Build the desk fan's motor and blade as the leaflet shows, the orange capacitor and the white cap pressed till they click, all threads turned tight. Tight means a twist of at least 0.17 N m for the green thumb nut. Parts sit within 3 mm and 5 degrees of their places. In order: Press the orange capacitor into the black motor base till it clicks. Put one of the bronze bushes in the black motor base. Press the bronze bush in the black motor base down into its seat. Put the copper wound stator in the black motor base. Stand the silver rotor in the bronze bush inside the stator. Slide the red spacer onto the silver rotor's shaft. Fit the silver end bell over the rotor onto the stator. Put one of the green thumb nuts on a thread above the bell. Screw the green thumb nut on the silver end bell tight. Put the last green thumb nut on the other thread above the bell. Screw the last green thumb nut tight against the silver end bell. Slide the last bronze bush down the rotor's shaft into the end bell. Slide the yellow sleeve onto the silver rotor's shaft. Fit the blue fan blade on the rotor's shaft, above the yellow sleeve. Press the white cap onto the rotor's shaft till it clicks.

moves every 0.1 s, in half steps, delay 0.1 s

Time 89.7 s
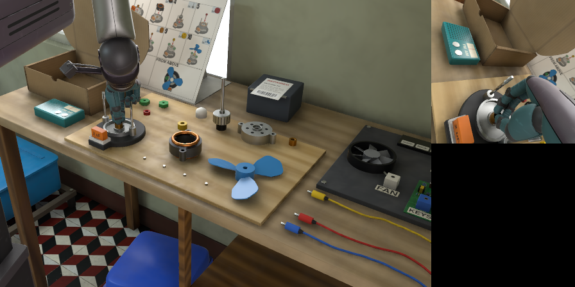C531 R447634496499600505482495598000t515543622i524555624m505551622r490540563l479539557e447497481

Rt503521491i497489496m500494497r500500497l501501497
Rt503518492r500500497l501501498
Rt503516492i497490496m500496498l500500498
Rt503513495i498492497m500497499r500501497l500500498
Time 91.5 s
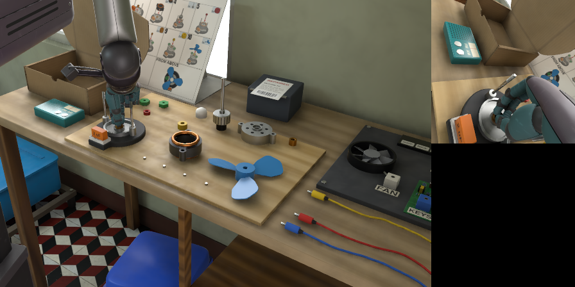C531 R447635497496600505481495598000t515542622i524553624m506549621r490543556l478542551e448499481

hold
R508520502t503513495i499494498m500499500
Rt503516493i498492497m500498499
Rt503517493m500497499
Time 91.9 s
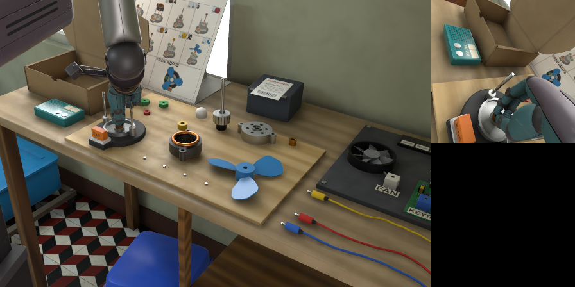C531 R447635497494600504481495598000t515542622i524554624m506549621r490543556l478542551e450499481

hold
hold
R506522501t503515493m500498499
R505526503t502514494i498493497m500499500
R505528503t502514495i498493498
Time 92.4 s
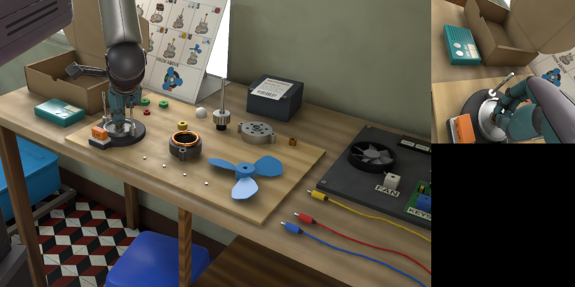C531 R447635497494600505481494598000t515542622i524554624m506549621r490543556l478542551e450499481

R505530503
Rt503515494i498493497
Rt502514494i498493497
R504522500t502512495i498494497
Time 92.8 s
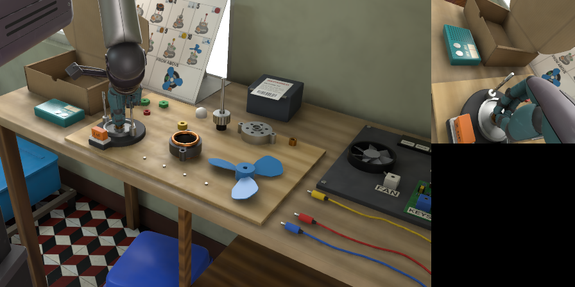C531 R447635497494600505481494598000t515543622i524554624m506550621r490543556l478542551e450499481

R504512500i498494498m500499501
R503504499t502513495i498493497m500499500
R503494499500500496500t503514494m500498500
R501484498501502494500
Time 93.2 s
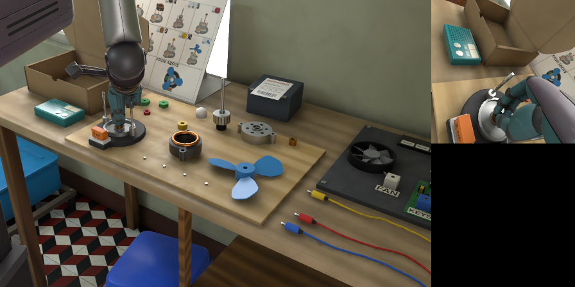C531 R447635497495600504481495598000t515543622i524555624m506550622r490543556l478542551e450499481

R500476500t502513495
R500472500503502495500t502512495i498493497m500498499
R499476497501500494500t501510496i499494498
Rt501509497
